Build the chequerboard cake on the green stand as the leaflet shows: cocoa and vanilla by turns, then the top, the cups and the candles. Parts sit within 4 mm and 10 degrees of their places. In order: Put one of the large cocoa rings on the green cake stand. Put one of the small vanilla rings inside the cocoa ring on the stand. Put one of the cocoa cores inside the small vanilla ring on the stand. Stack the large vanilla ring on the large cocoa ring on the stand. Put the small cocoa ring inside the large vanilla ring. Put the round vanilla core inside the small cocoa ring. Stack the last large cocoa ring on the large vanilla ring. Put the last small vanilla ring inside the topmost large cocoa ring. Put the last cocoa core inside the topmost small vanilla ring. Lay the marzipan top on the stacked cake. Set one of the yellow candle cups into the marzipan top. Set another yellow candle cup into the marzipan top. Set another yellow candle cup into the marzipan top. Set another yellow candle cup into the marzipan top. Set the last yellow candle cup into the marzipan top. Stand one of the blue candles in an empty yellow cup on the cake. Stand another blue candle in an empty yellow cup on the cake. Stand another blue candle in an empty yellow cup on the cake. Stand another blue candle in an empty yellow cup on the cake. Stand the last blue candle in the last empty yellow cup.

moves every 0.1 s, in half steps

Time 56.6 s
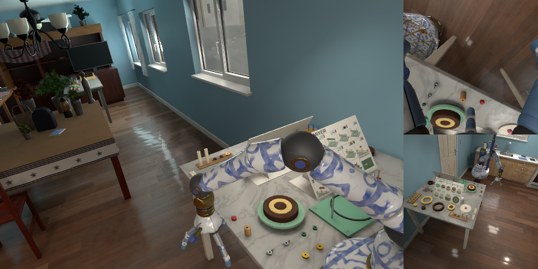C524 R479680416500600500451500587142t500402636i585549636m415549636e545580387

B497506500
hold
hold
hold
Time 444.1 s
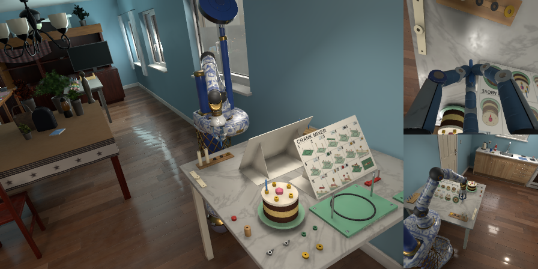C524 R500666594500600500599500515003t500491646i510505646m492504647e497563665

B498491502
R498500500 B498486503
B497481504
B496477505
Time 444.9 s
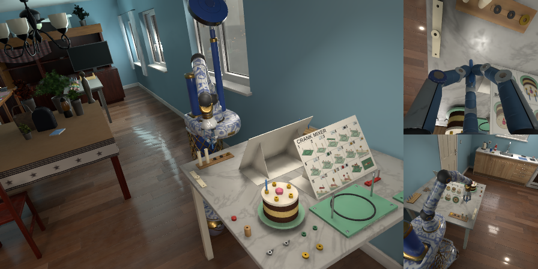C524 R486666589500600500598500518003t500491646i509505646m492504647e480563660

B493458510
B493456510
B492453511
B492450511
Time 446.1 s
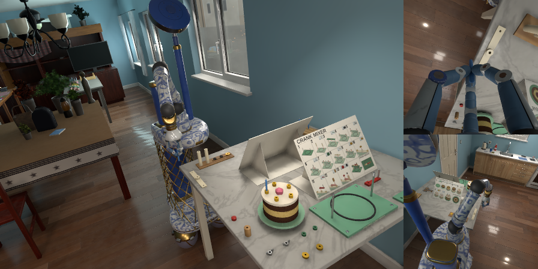C524 R437666567500600500596500528003t500491646i509505646m492504647e425563637

Rt500507497m512494493 B492453510
B492456510
B493458510
B494461509
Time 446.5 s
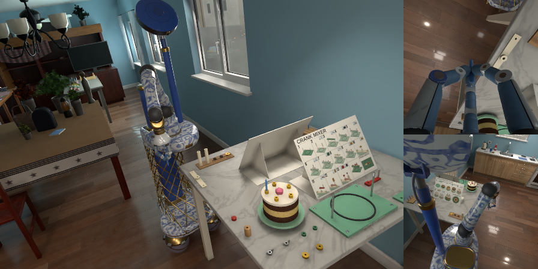C524 R423666560500600500595500531003t500491646i509505646m492504647e409563629

B494464508
B494468507
B495472506
B496477505
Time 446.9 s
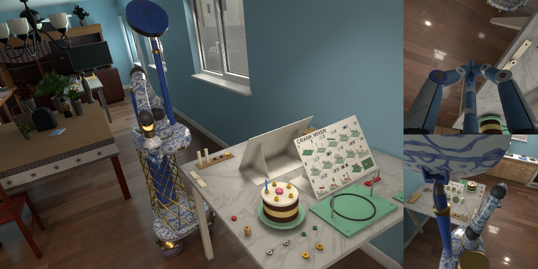C524 R413666554500600500594500533003t500491646i509505646m492504647e397563623

B497481504
B498486503
B498491502
hold
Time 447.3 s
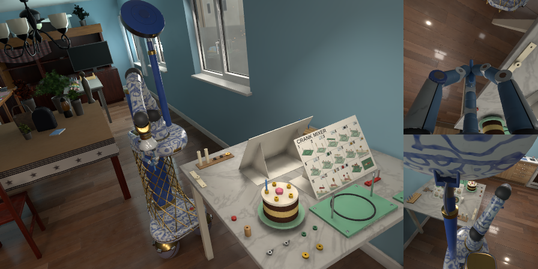C524 R408666551500600500594500534003t500491646i509505646m492504647e391563620

hold
hold
hold
hold
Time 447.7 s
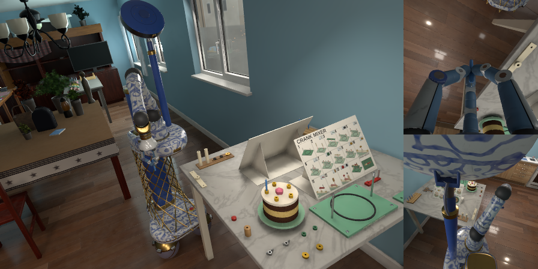C524 R408666551500600500594500534003t500491646i509505646m492504647e391563620

hold
hold
B501498502
B502494508
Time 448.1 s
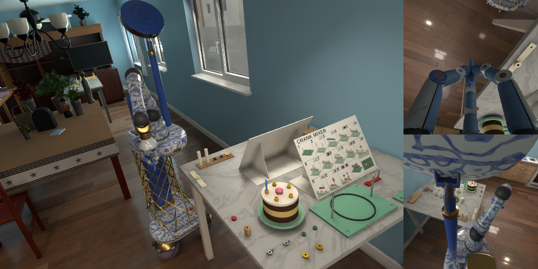C524 R408666551500600500594500535003t500491646i509505646m492504647e391563620

B504488516
B506482523
B508476530
B510471537
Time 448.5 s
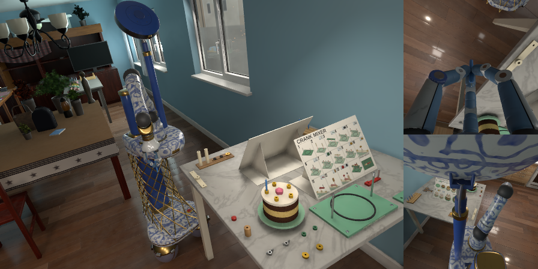C524 R413666545500600500591500542003t500491646i509505646m492504647e390563614

B512466544
B514461551
B517457557
B519452562
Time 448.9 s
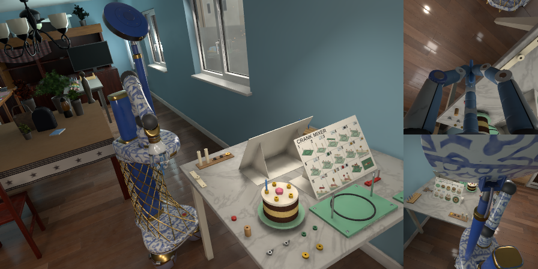C524 R424666536500600500583500556003t500491646i509505646m492504647e390563601

B520448567
B521446571
B522444575
B523442577
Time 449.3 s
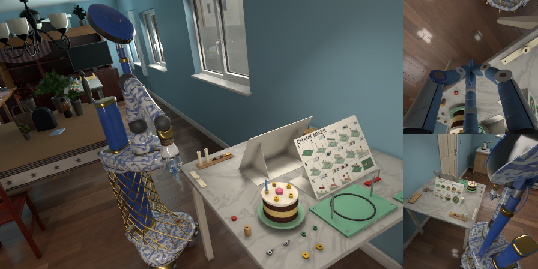C524 R441666525500600500569500573003t500491646i509505646m492504647e394563582

Ri489494494m512495493 B525438581
B525437582
B525437583
B525437583
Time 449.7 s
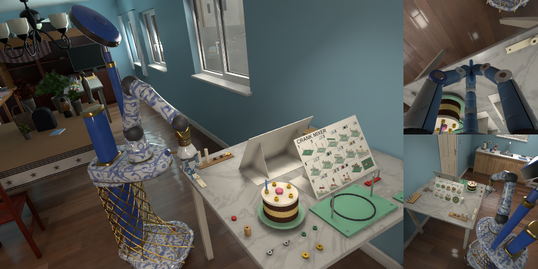C524 R462666518500600500548500588003t500491646i510505646m493504647e403563561

B526436583
B525438581
B525438581
B523441577
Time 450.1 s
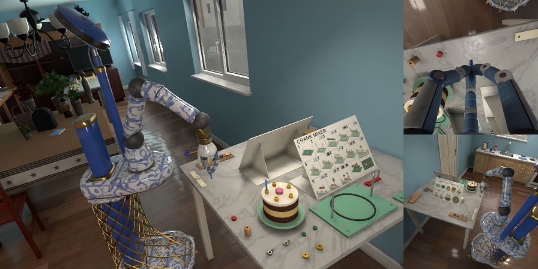C524 R485666516500600500526500597003t500491646i510505646m493504647e417563543

B522443575
B522446572
B520450566
B518453562
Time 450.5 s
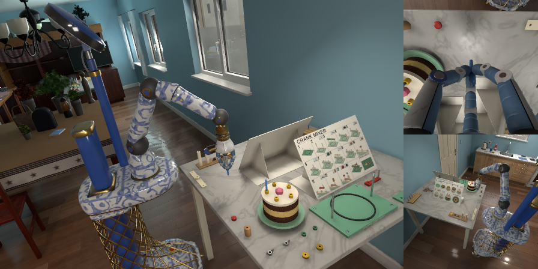C524 R504666519500600500504500600003t500491646i510505646m493504647e432563531

B516456556
B514461550
B512466545
B511471538
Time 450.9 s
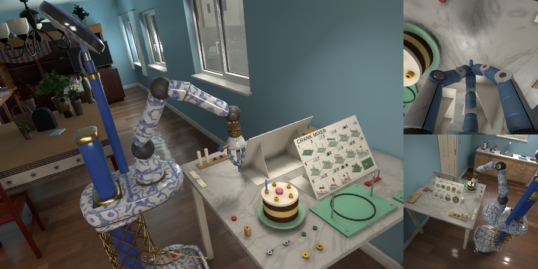C524 R517666524500600500490500599003t500491646i510505646m493504647e444563524

B509476530
B506481523
Rt501507496m511494493 B504487517
B502493509
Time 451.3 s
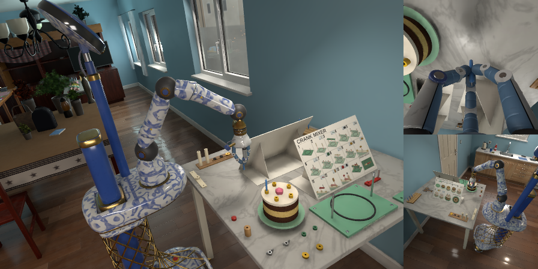C524 R522666526500600500483500599003t500491646i510505646m493504646e451563522

hold
hold
hold
hold
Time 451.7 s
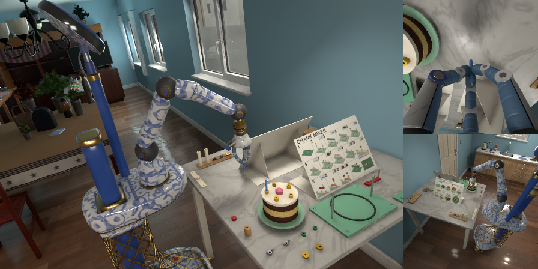C524 R522666526500600500483500599003t500491646i510505646m493504646e451563522

R513496481
R528490460500502500500
R543486440500504500500
R554484425500504500500
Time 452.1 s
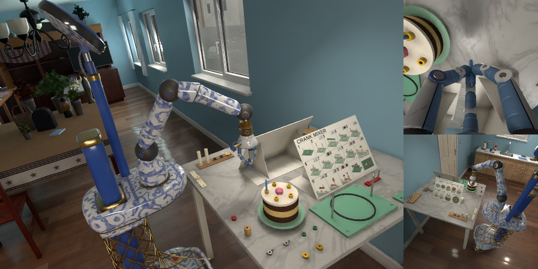C524 R529663516500600500485500599003t500491646i510505646m493504646e455566519

R562482417500504500500
R563480412500506498500
R564478414500506498500
R561478411498506498500
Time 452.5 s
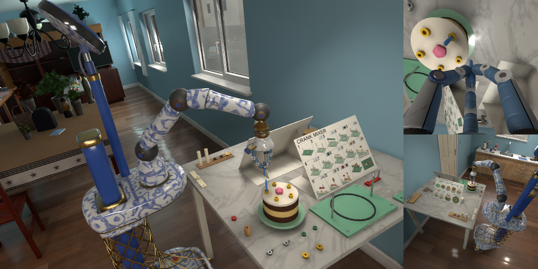C524 R544659498500600501489499599003t500491646i510505646m493504646e465575511

R551486405t501507496i488495493m510494494
R533498402498504498500
R507516405500506498500
R486532417
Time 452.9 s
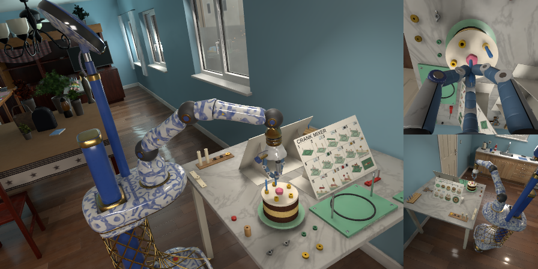C524 R549660477500600501492499600003t500491646i509505646m492504646e472587502

R483538445498502500500
R491536472498502500500
R497522490
R498506498
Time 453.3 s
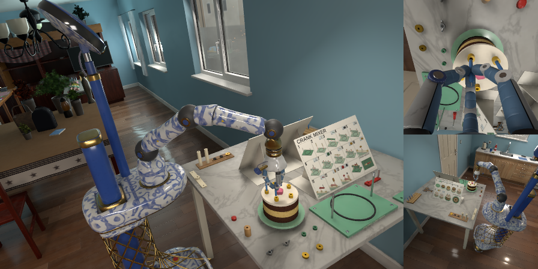C524 R547666471500600500493500600003t500491646i509505646m492504646e472589498

hold
hold
hold
R502502502
R504506504
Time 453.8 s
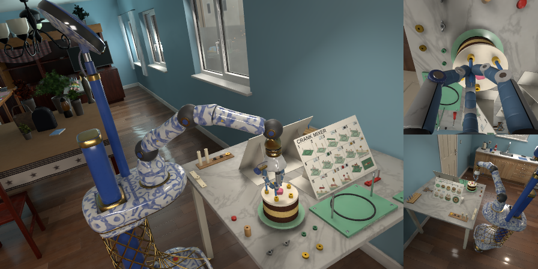C524 R547666472500600500493500600003t500491646i509505646m492504646e472589498

R504508504
R502508502
R500510500
R498510500
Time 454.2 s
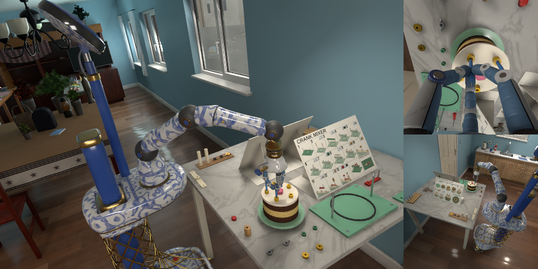C524 R548668472500600500493500600003t500491646i509505646m492504646e472590498

R500508500
R500508500
R500510500
R500508500
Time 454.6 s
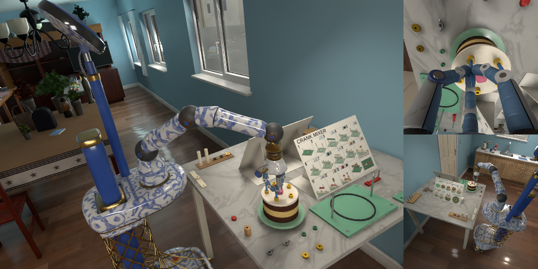C524 R548670472500600500493500600003t500491646i509505646m492504646e473590498

R500508500
R500508500
R500506500
hold
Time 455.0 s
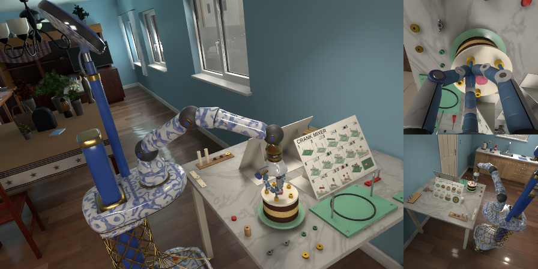C524 R548672472500600500493500600003t500491646i509505646m492504646e473591498

hold
hold
hold
hold
hold
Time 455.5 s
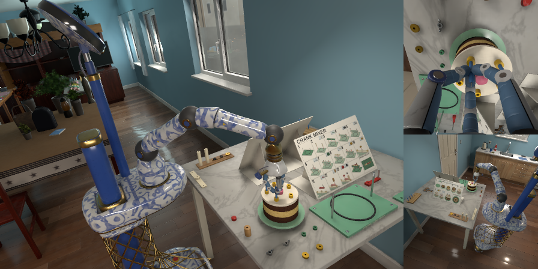C524 R548672472500600500493500600003t500491646i509505646m492504646e473591498

hold
Rt501508497i488494493m511496494
hold
hold
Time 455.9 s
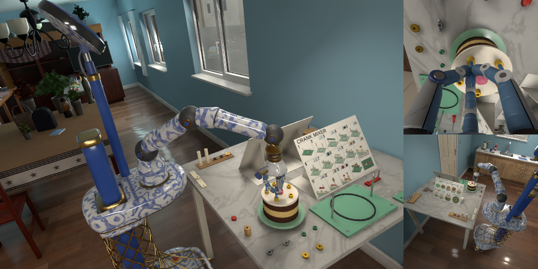C524 R548672472500600500493500600003t500491646i509505646m492504646e473591498

hold
hold
hold
hold
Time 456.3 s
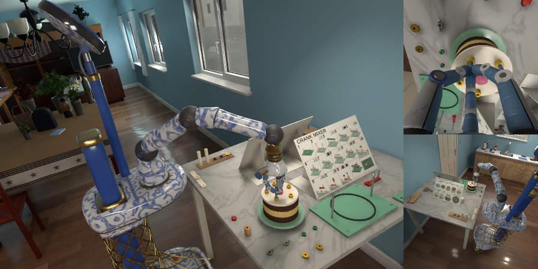C524 R548672472500600500493500600003t500491647i509505646m492504646e473591498

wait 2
Rt501506497i491496495m508496495
R500500500t500502499i497499499m503499499
R500498500t500499500i501500500m499500500
Rt500498500i501500500m499501500
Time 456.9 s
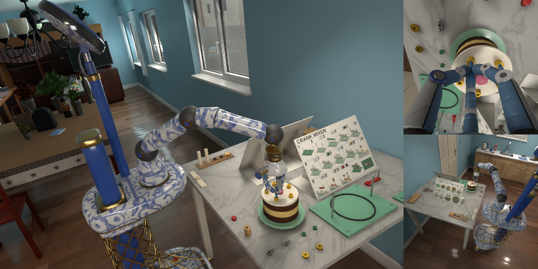C524 R548672472500600500493500600005t500491647i510505647m491505647e473591498

Rt500498500i501501500m499501500
Rt500498500i502501500m498501500
Rt500494500i505503500m495503500
Rt500492500i507504500m493504500
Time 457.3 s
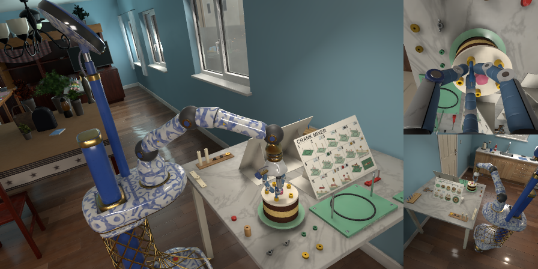C524 R548672472500600500493500600013t500486647i514507646m488507647e473591498

Ri504503500
hold
hold
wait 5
R500496500
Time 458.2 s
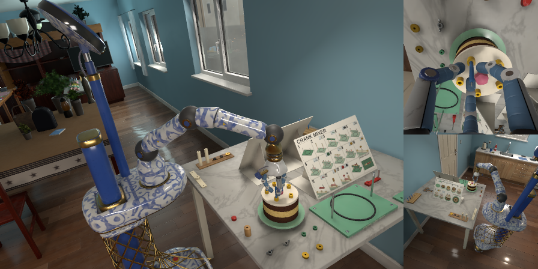C524 R548672472500600500493500600023t500481647i517509646m483510647e473591498

R500480500
R498460500
R496440504
R493428512
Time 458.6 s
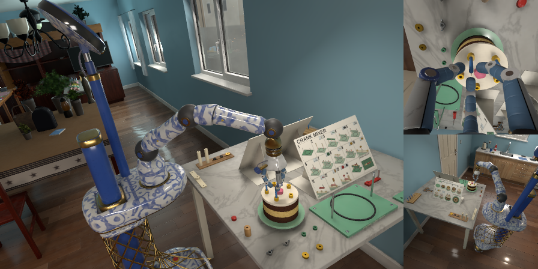C524 R547664472500600500493500600023t500481647i517509646m483510647e471588499

R480440541500498500500
R466458570500496500500
R455474589500494500500
R451488595500494502500
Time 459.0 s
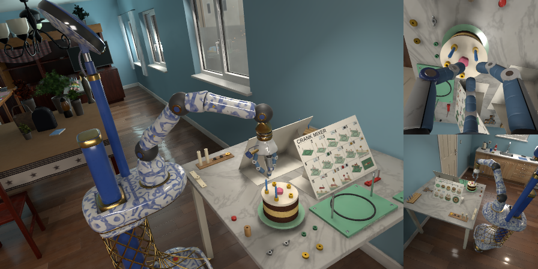C524 R541654485501600500491501600023t500481647i517510646m483510647e463575506

R449496599502494502500
R451500597
R453504595500496502500
R457508586500496502500
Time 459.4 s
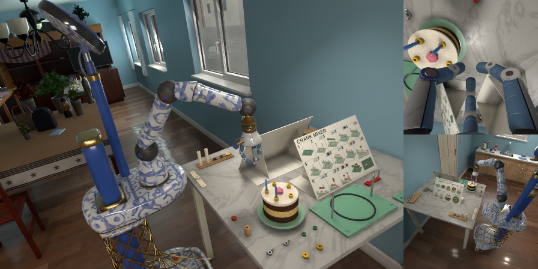C524 R529654506501600499487501599023t500481647i517510646m483510647e452565516

R465508566502496502500
R476506545
R489504523
hold
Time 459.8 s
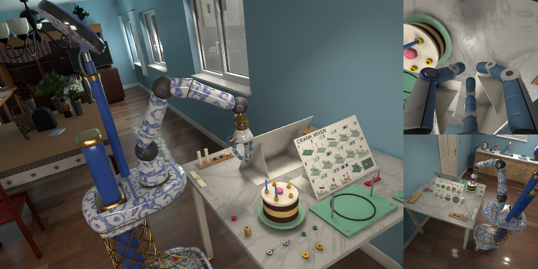C524 R524655517500600500485500599023t500481647i517510646m483510647e448562520

hold
hold
R500498500
hold
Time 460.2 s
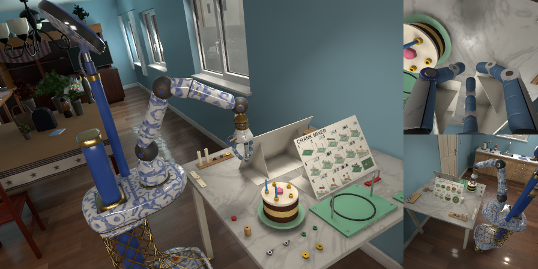C524 R524655517500600500485500599023t500481647i517510646m483510647e448562520

hold
R502498500
hold
R500500500
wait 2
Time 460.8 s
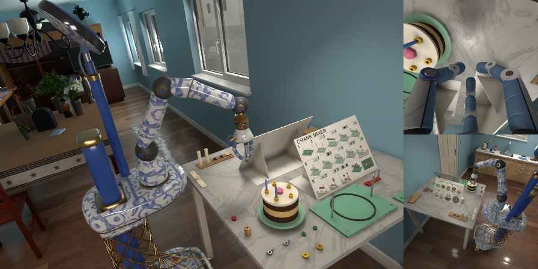C524 R524655517500600500485500599023t500481647i517510646m483510647e448562520

B500501498
B499504495
B498508491
B497511487
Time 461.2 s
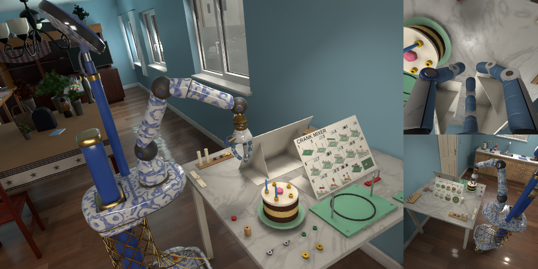C524 R522655516500600500487500599023t500481647i517510646m483510647e447562520

B496513483
B495516480
B494520476
B493523472
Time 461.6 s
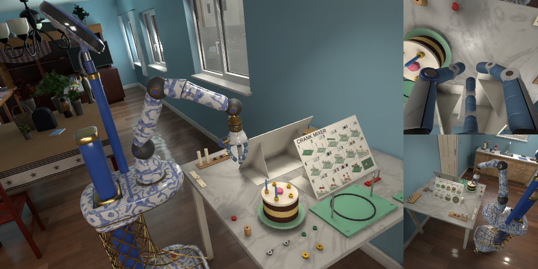C524 R516655514500600500494500600023t500481647i517510646m483510647e442562523

B493526469
B493528465
B492531461
B491533460
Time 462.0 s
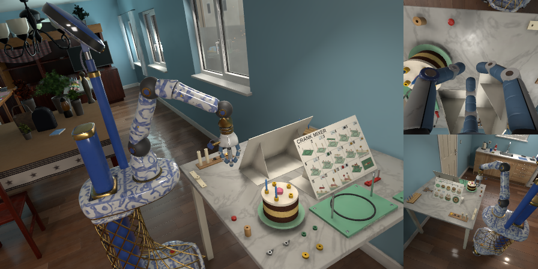C524 R505655511500600500505500600023t500481647i517510646m483510647e433562527

B490537456
B490538454
B490540451
B490542448
